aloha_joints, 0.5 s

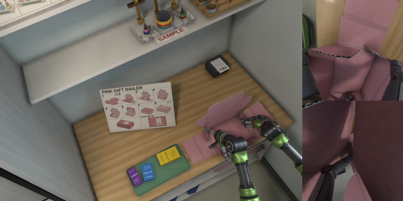R joints -14 9 98 -35 -71 -61, 678 -123 40, 72 28 -64, -17 96 24, 0, tips 0 -6 145, 12 9 146, -12 9 146. L joints -17 13 102 -21 -66 -157, 630 106 56, 23 3 -97, 97 12 23, 126, tips 0 96 133, 12 -100 131, -12 -100 130. Torso joints 537. Base. Camera 181 512 1411, 55 -13 -83, -42 -90 -14
[-0.296, 0.234, 1.783, -0.369, -1.154, -2.732, 1.00, 0.000, 0.096, 0.133, 0.012, -0.100, 0.131, -0.012, -0.100, 0.130, -0.237, 0.164, 1.705, -0.612, -1.232, -1.073, 0.00, 0.000, -0.006, 0.145, 0.012, 0.009, 0.146, -0.012, 0.009, 0.146, 0.537, 0.000, 0.000, 0.000]

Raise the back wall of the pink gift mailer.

[-0.284, 0.264, 1.752, -0.340, -1.185, -2.739, 1.00, 0.000, 0.096, 0.133, 0.012, -0.099, 0.131, -0.012, -0.098, 0.132, -0.236, 0.167, 1.693, -0.608, -1.230, -1.076, 0.00, 0.000, 0.005, 0.141, 0.012, -0.007, 0.138, -0.012, -0.005, 0.140, 0.537, 0.000, 0.000, 0.000]
